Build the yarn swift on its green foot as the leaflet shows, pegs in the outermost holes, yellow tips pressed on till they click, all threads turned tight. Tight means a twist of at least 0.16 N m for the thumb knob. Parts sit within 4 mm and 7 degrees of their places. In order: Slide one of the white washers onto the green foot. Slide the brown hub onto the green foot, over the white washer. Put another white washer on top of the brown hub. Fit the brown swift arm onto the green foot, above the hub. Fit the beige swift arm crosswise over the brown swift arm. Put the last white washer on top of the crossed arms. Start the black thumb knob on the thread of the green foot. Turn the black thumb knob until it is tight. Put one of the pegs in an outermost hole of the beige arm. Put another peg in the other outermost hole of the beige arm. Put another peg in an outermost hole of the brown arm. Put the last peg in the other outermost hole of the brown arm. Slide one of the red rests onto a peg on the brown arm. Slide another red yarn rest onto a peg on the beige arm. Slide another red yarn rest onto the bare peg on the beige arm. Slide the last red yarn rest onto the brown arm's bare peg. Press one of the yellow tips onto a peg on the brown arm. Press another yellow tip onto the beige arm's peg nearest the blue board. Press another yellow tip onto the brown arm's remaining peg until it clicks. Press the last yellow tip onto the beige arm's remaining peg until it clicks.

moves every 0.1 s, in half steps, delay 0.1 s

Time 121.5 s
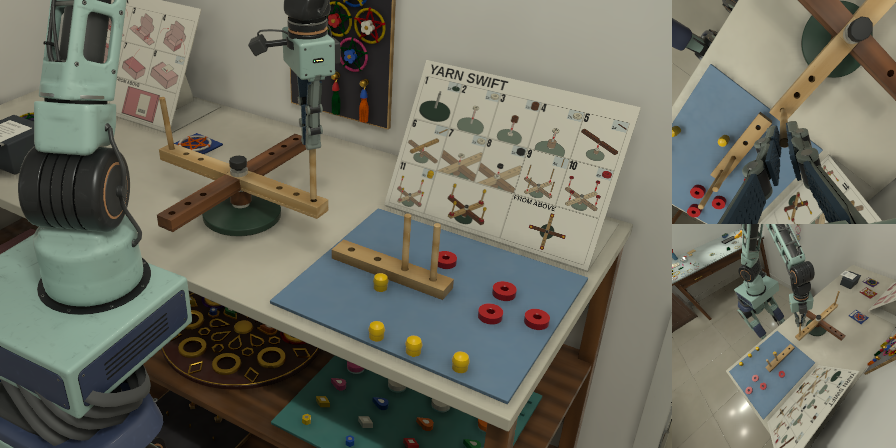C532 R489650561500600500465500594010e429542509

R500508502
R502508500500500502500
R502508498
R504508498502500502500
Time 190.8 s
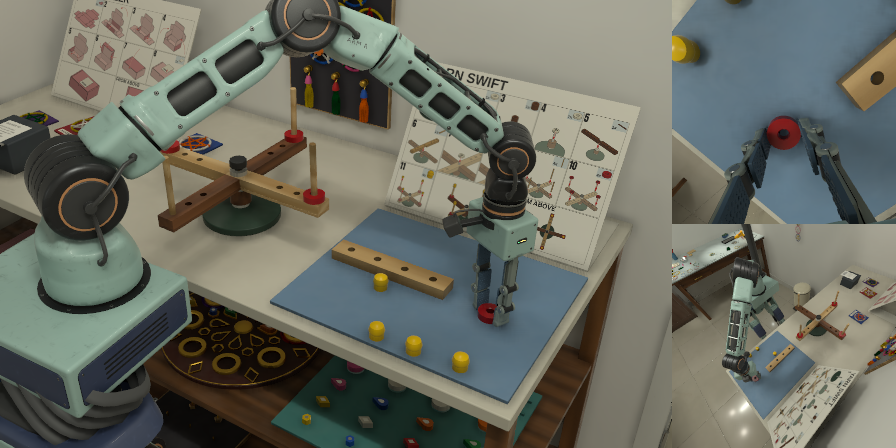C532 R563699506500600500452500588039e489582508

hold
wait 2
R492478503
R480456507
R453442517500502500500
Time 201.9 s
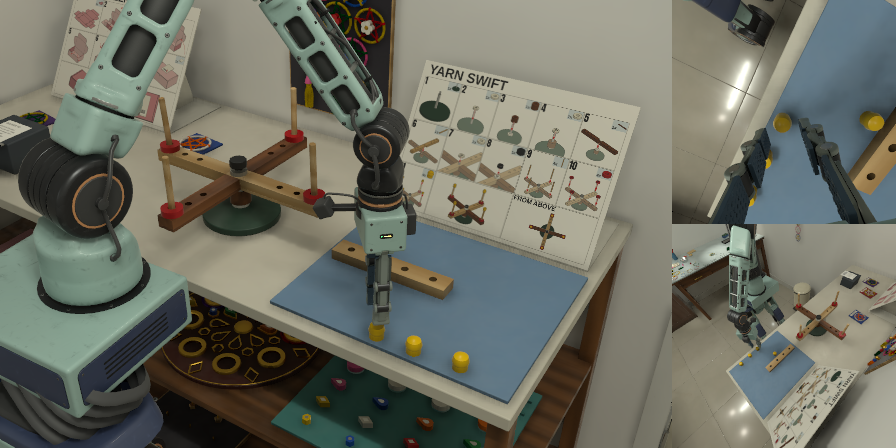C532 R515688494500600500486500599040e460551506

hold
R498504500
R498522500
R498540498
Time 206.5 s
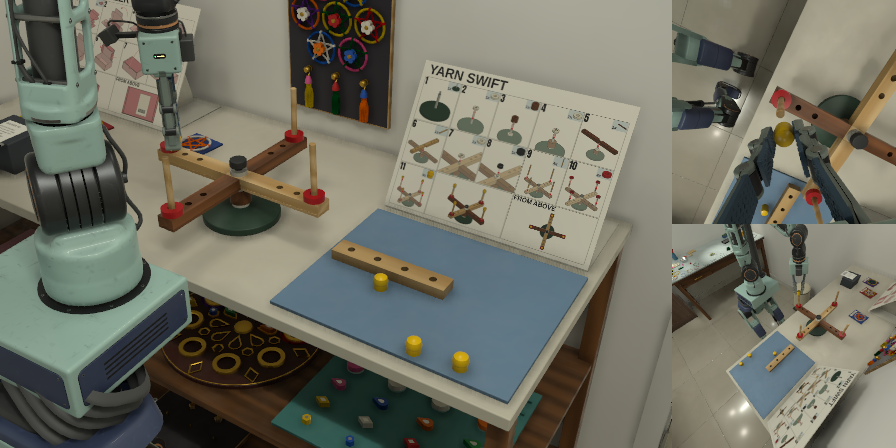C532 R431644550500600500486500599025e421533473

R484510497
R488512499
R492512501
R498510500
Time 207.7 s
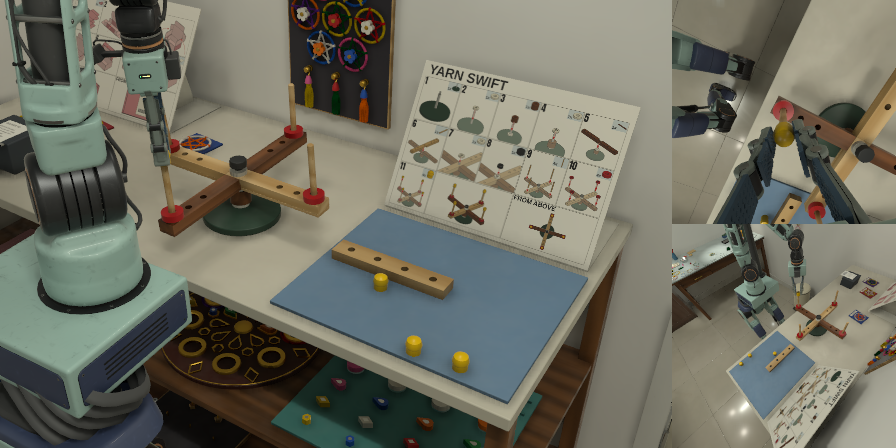C532 R426651548503600504486497599025e421533472

R498518496
R498520498
R500520500
R502518500
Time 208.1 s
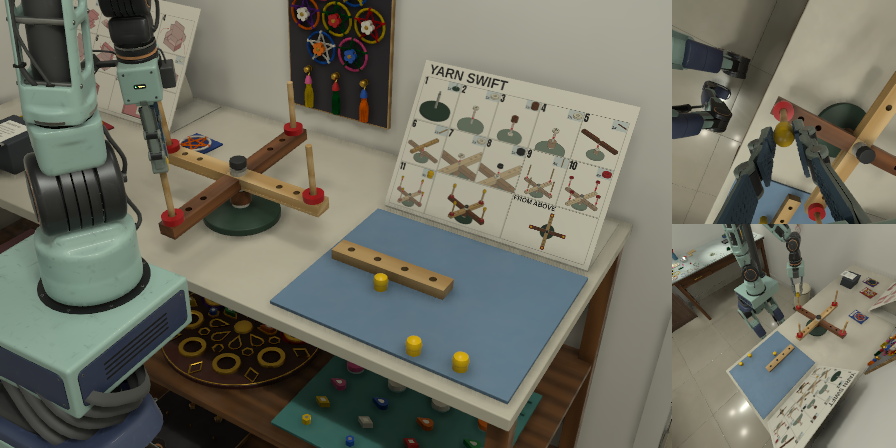C532 R426653547505600507486494599025e422533471

R502520500
R502520500
R502516502
hold
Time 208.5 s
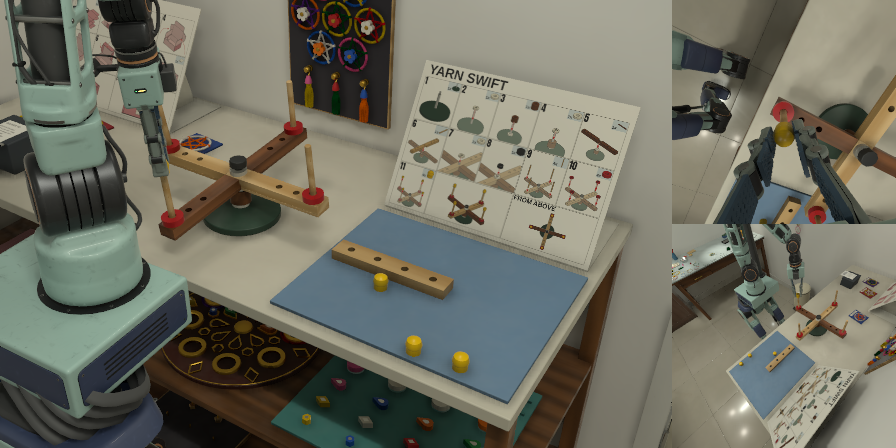C532 R426655548505600507486494599025e421533473

hold
hold
R504506502496500502500
R506498506494500504500
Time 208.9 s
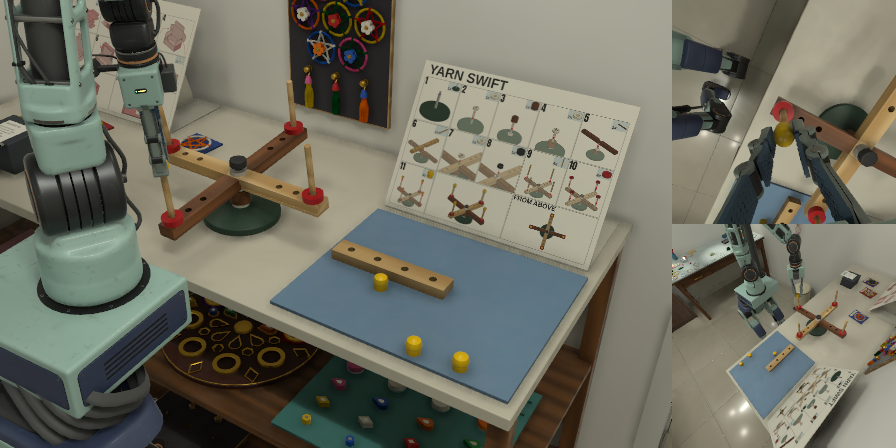C532 R426655548504600507486494599025e421533473

R507492508492500505500
R504486506494500504500
R504486504496500502500
R504488504496500502500
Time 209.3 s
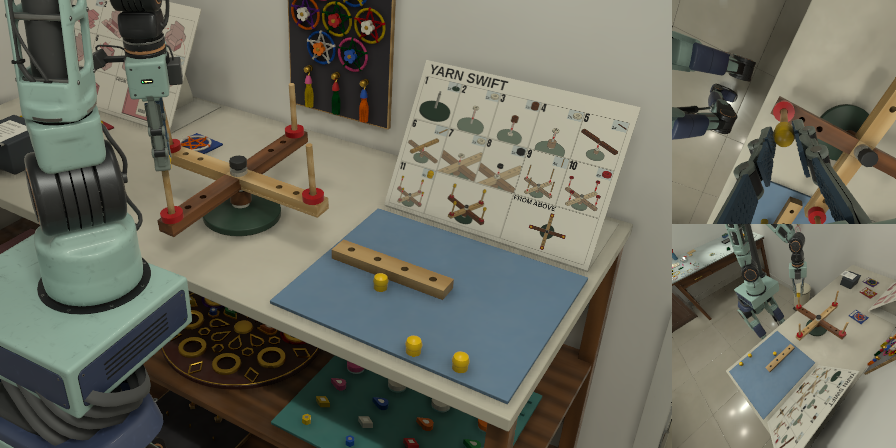C532 R427652549501600502486498599025e420533475

R502492504
R500494504
R500496500500500500500
hold
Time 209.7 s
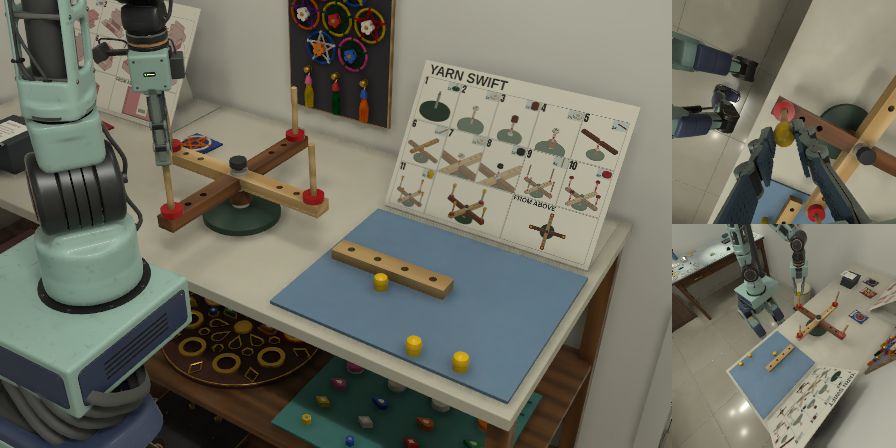C532 R427651550500600500486500599025e420533476

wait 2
R502502500
R504502500
R504500498
R504500498
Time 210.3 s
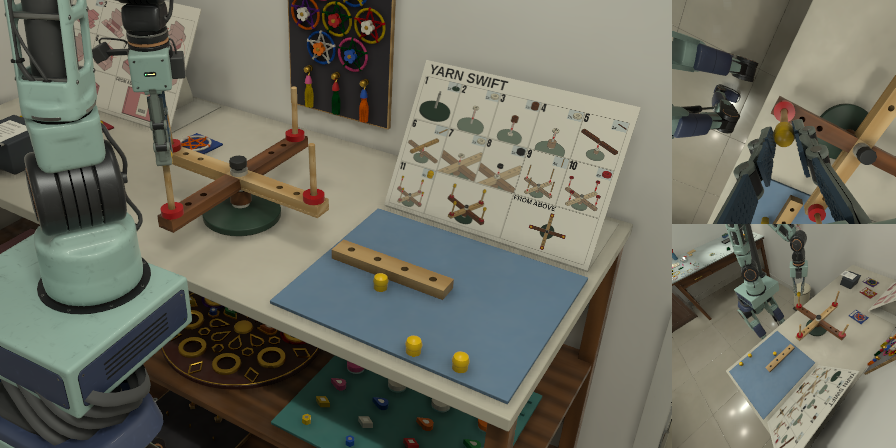C532 R427651550500600500486500599025e420533476

hold
R502500500500500500514
hold
hold
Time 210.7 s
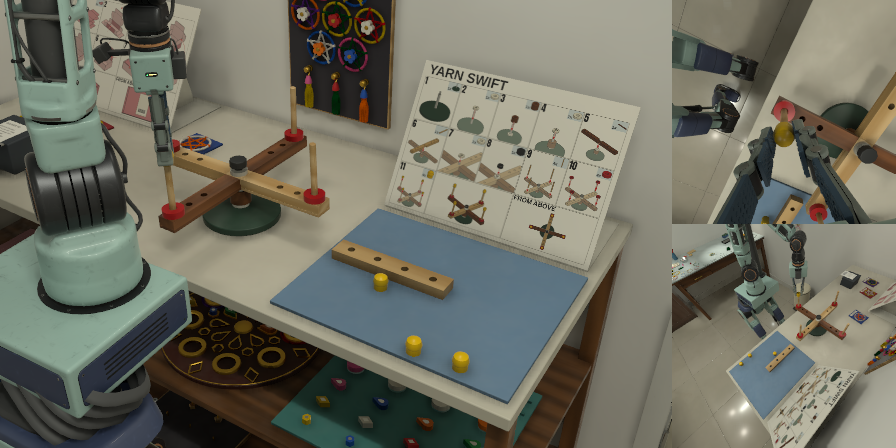C532 R428651549500600500486500599026e420533476

hold
hold
hold
R500474500
R508452495
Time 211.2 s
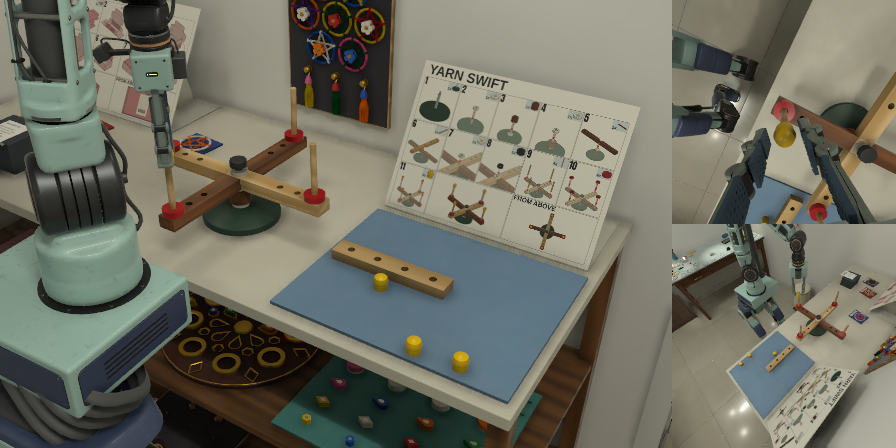C532 R428650549500600500486500599039e420533476

R540464473
R575492451e527502456
R590516440498502500500e524502464
R590530440e515502477
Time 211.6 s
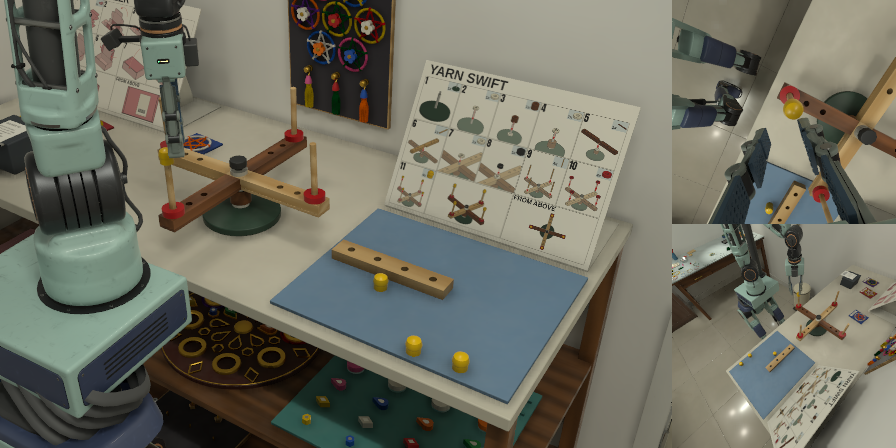C532 R436644544500600501486499599039e424533467

R592538440e507502490
R590540442
R590540442
R588540442
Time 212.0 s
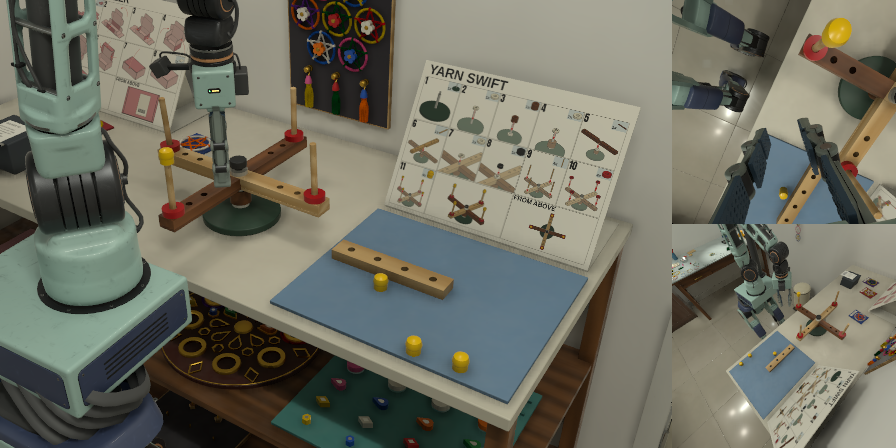C532 R456651531499600500487499599039e427533464

R588542440
R590542440498498496500
R592542442
R593542444
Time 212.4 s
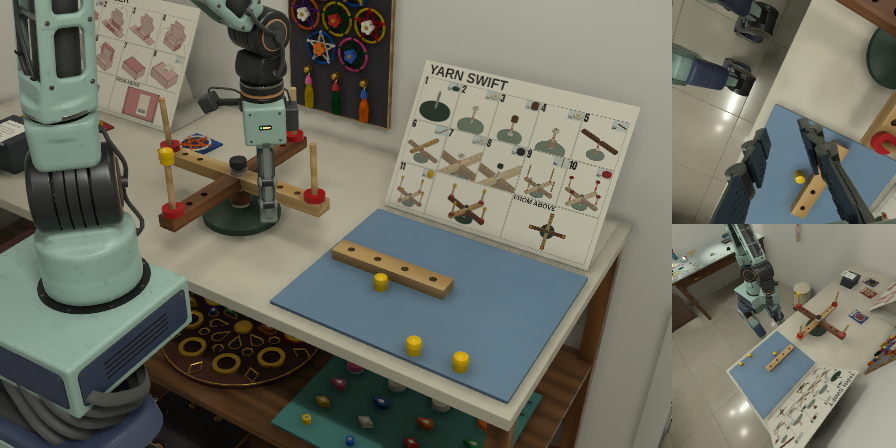C532 R475660519499600501486499599039e424533476

R592542442
R592542440
R588540440498500498500
R588542440
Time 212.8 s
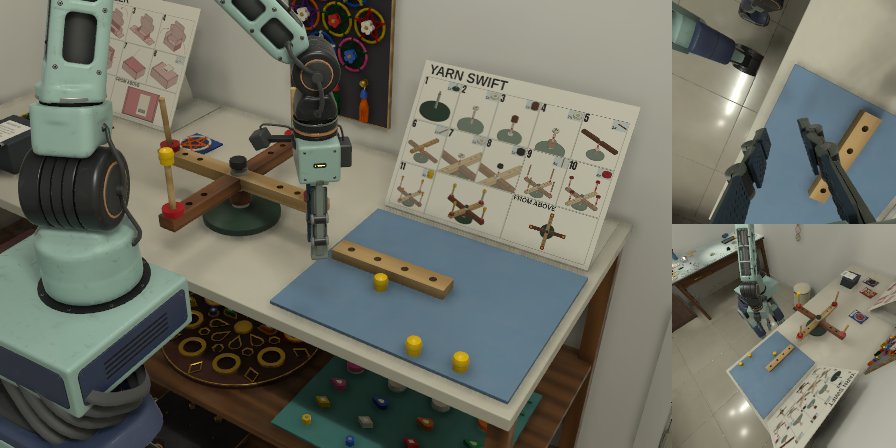C532 R494669507499600501486499599039e432538499

R586542442
R586542442e592546522
R586542442e591550514
R583544445
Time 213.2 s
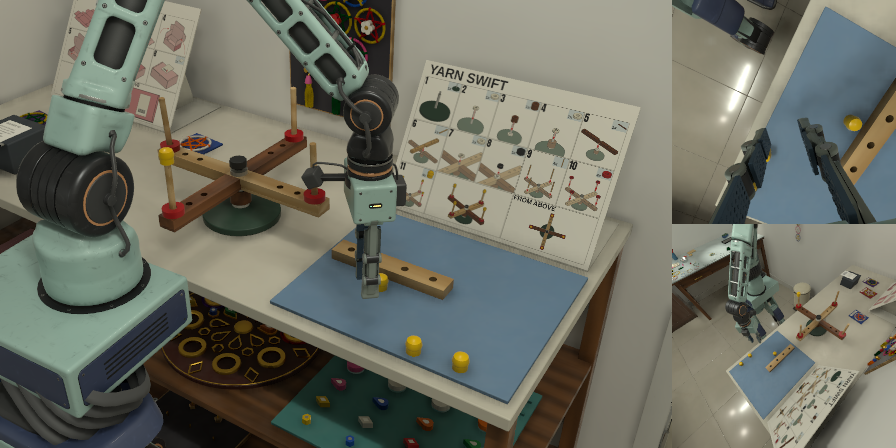C532 R513678494499600500486500599039e452548507

R565542458
R544534471
R521518487
R508506495
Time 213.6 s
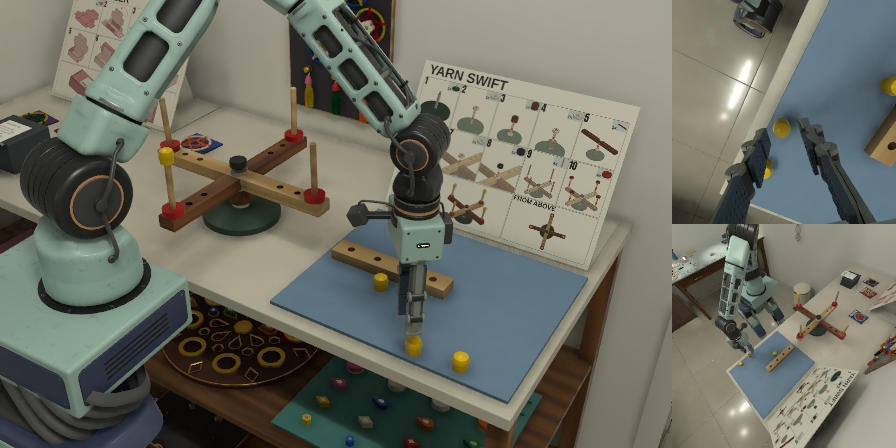C532 R528687485499600500486500599039e468557507

hold
hold
hold
hold
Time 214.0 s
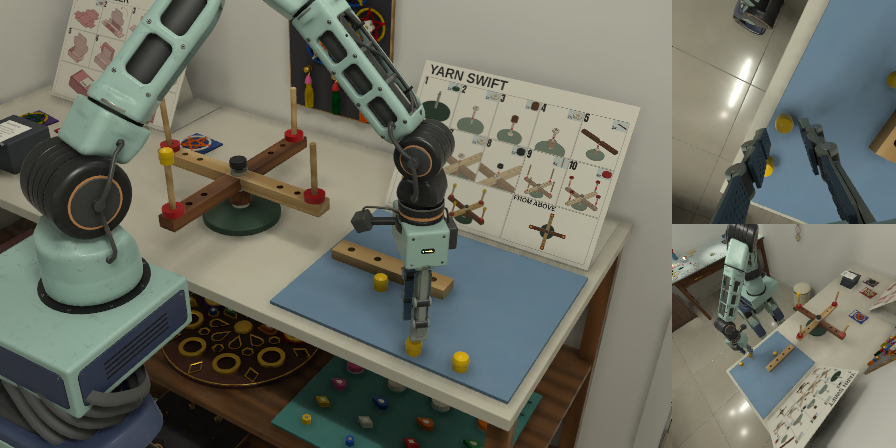C532 R529688484500600500486500599039e469558507

R500522500
R502542502
R502548500
R500540500
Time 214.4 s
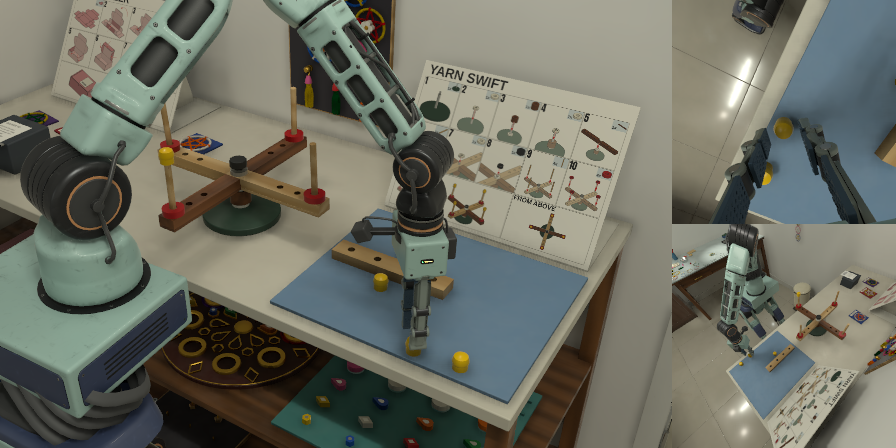C532 R529694485500600500486500599039e471560507

R498522500
R500508500
hold
hold
R500500500500500500476
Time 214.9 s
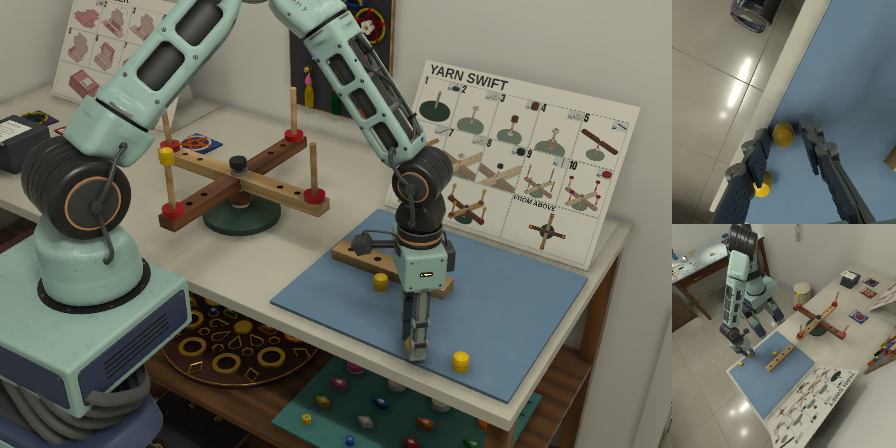C532 R529698485500600500486500599039e474563507

hold
hold
hold
hold
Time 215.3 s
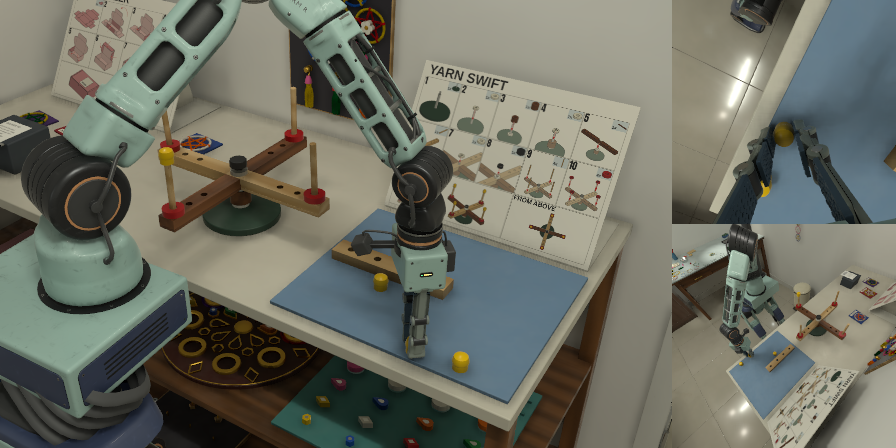C532 R529698485500600500486500599025e474563507

hold
hold
hold
R498476504
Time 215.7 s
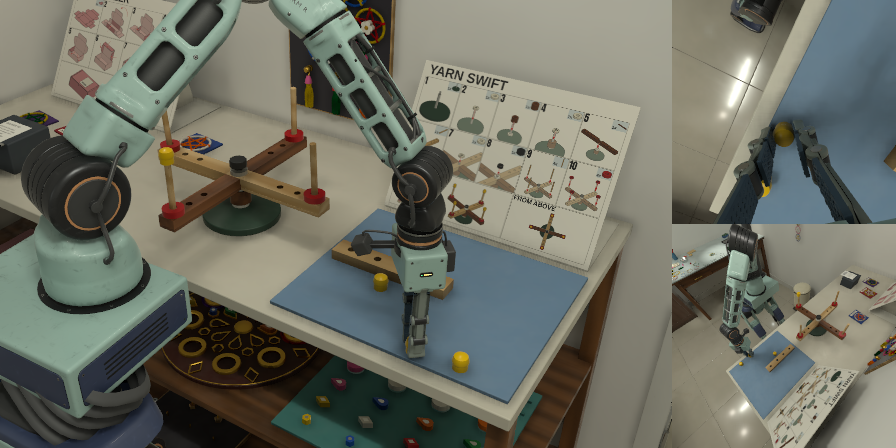C532 R529698485500600500486500599024e474563507

R495450512
R484430535
R474424558e429460523
R469428572
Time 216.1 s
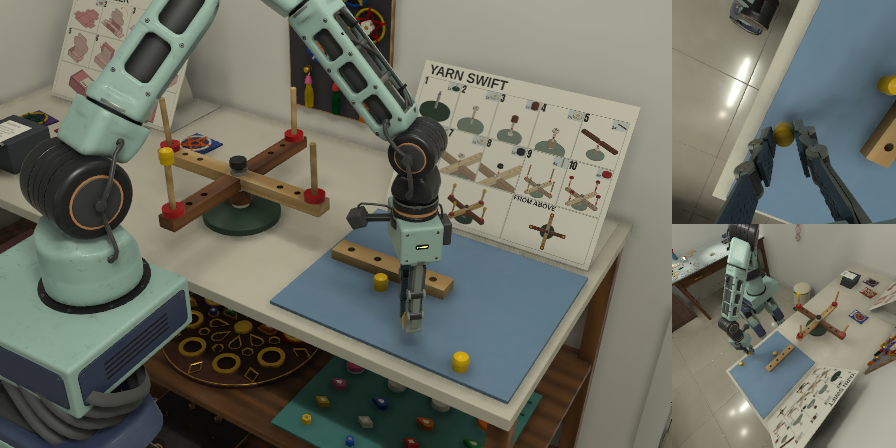C532 R527686490501600500486500599025e467557508

R465436580
R463442583
R462446587
R464448587
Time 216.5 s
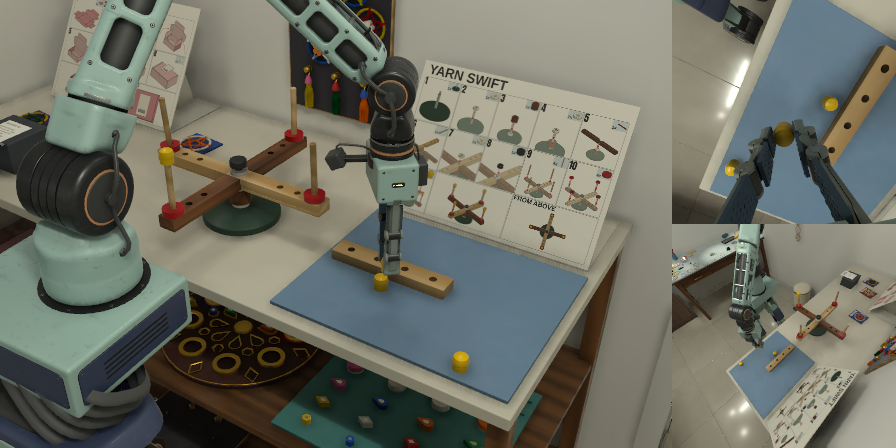C532 R519672507501600500486501599025e451550512

R464450589
R462448589
R460448589
R462450589e454494505
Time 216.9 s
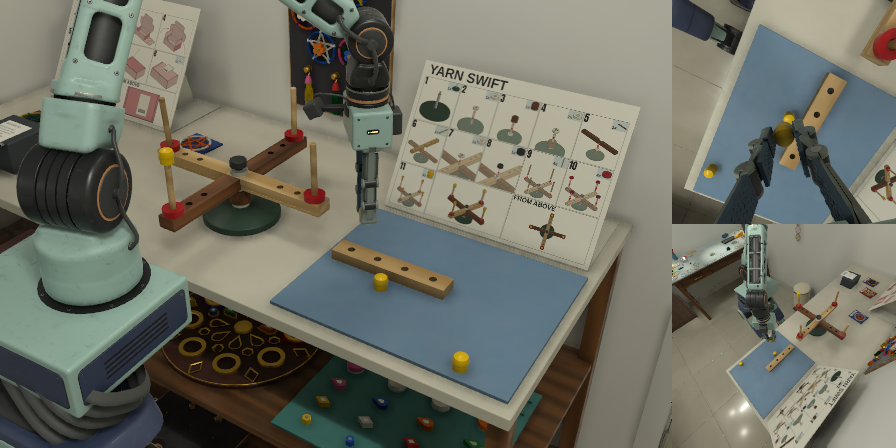C532 R510661526500600499486501599025e438546512

R462450589e460496507
R462450589e466498506
R462450589e470500508
R460454589e475504512
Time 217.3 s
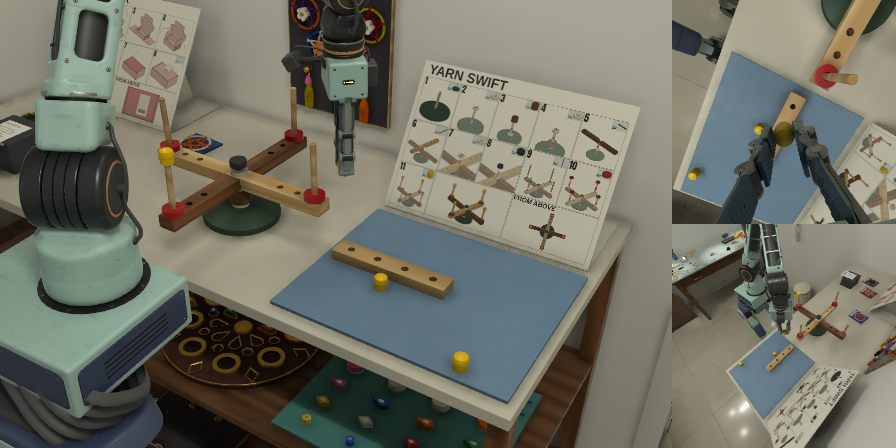C532 R502650545501600499486501599025e429544513

R462460587e477506516
R470478568e485508517
R481496547e493508514
R491502523e497504508
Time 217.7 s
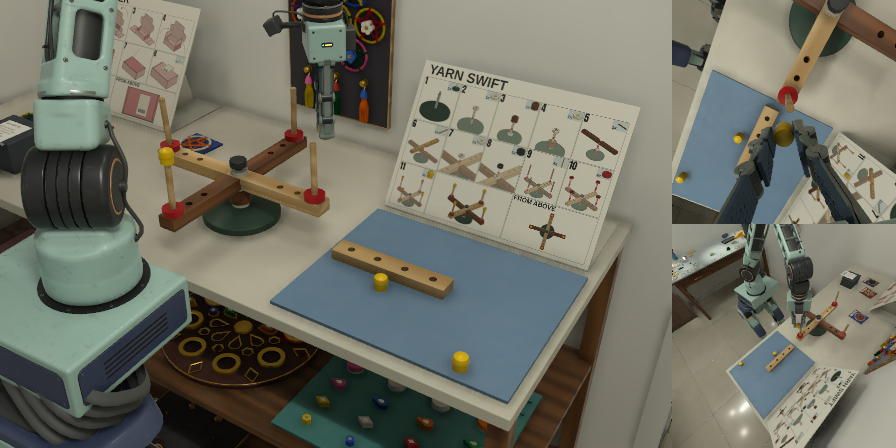C532 R495643561500600499486501599025e424546517

Re498500502
R500500500502500500500
hold
R498500500
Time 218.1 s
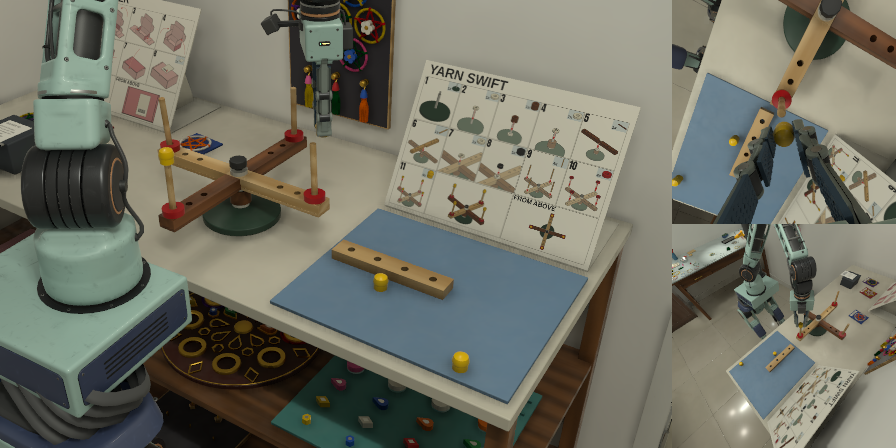C532 R494644563500600500486500599025e424546518

R490502501
R484504499
R482508499498500498500
R484510501
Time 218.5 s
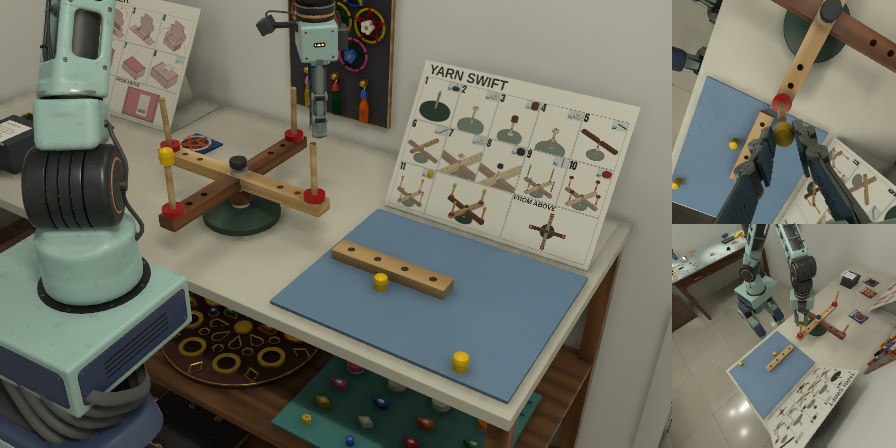C532 R491644563500600500486500599025e423546517

R488512503498500500500
R494512500
R498510500
R500508500
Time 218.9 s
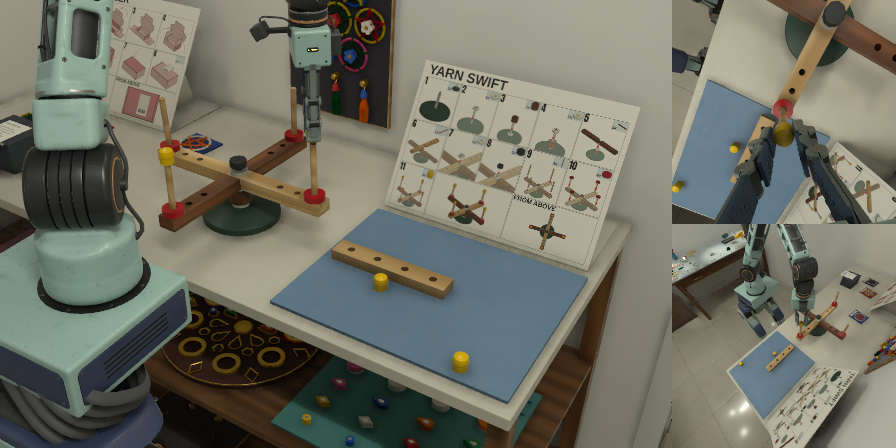C532 R489647563501600498486502599025e421546517

R500508500
R500508500
R504510496502500504500
R510512493506500506500
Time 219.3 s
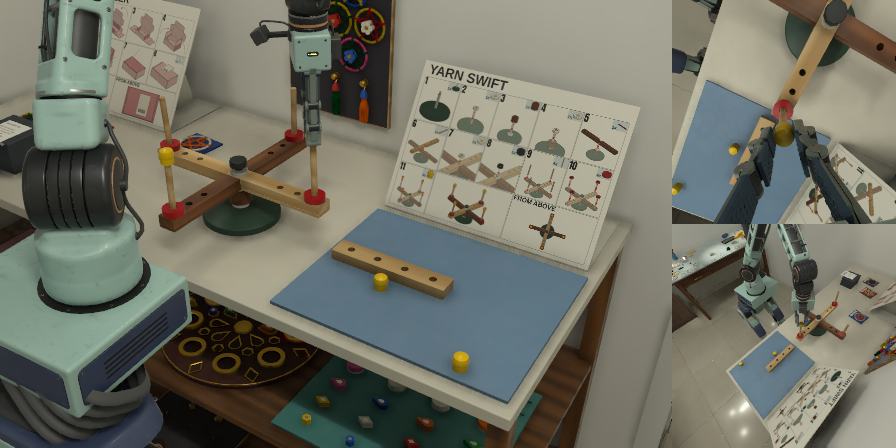C532 R489648563500600499486501599025e422546518

R511514491509500507500
R509514491507500508500
R508518493505500508500
R504522496
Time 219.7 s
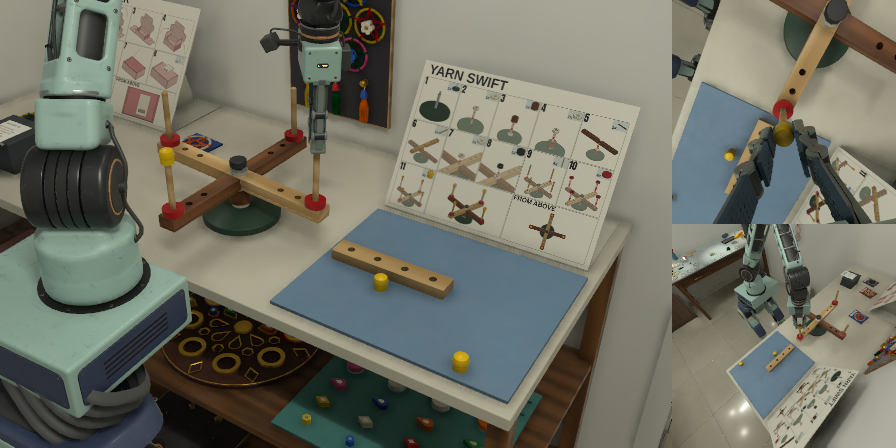C532 R492651561495600504486496599025e426546518

R500522498502500502500
R498522500
R496522500
R496524502
